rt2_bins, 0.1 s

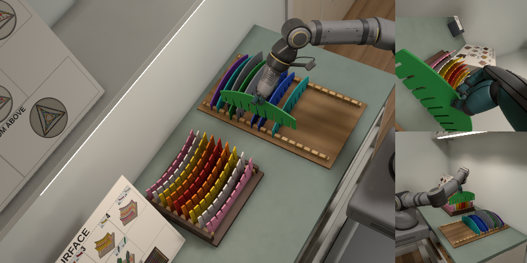R 496 75 246, 32 5 -95, -1 100 5, 0, tips 12 32 104, 18 44 105, 4 45 105. Base. Camera 9 821 1453, 40 -39 -83, -82 -55 -14

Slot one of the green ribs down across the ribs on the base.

0 136 144 127 128 128 128 255 128 128 128 128 128 128 128 128 128 128 128 128
